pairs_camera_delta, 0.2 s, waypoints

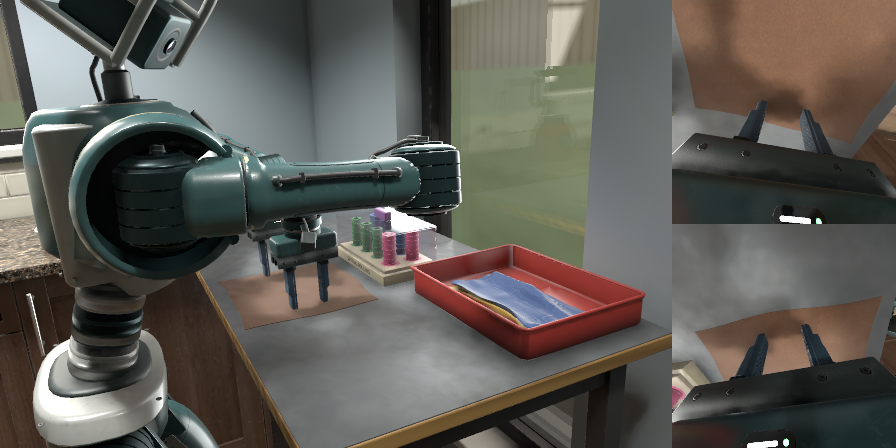R -49 133 962, 7 96 27, -91 17 -37, 48. L -120 91 1133, 7 96 28, -91 18 -37, 47. Base. Camera 406, -6 -96 -27

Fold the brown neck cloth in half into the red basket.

R: position x=+0 y=+4 z=+1 | L: position x=+0 y=+4 z=+1
